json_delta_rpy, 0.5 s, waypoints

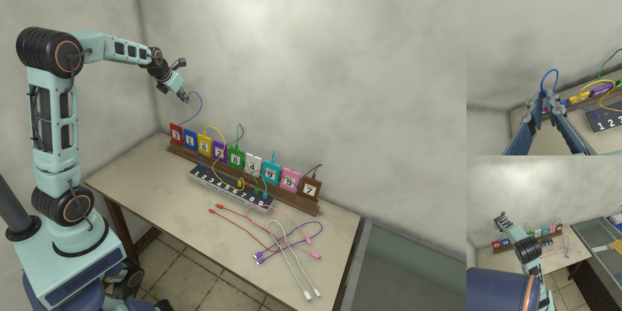R 601 230 333, 59 20 -79, 14 -98 -14, 11. Base. Camera -19 -635 865, 57 53 -62, 70 -72 3

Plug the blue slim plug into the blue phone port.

{"arm": {"position": {"x": 1.9, "y": 1.3, "z": -107.0}, "rotation": {"roll": -7.0, "pitch": -7.3, "yaw": 4.0}, "grip": 0.00}, "base": {"forward": 0.1, "left": -0.1, "turn_left": 0.0}}
